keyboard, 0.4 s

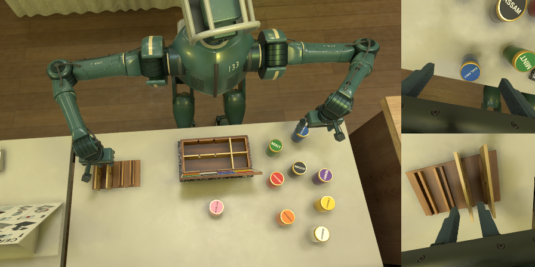R -369 1083 290, -1 100 0, -100 0 -7, 31. L 419 1011 404, 0 100 0, -100 0 -7, 110. Base. Camera 1929, 0 93 36, 100 0 0

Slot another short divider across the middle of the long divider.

R> f39 l1 x9
